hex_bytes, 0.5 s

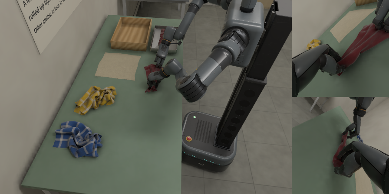R 100 937 1179, -27 96 -2, -27 -9 -96, 31, tips 17 23 123, 26 70 124, 6 70 124, -13 40 67. L 59 945 976, -1 100 0, 97 1 -26, 3, tips 17 -34 125, 24 -55 125, 6 -53 126, -14 -43 56. Base. Camera 963, 1 73 68, 100 -1 0

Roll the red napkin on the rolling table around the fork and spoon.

8017FC7EC800800800AE8800800800800800800800800800800800800800800800800800800FFF800800800800800800800800800800800800800800800
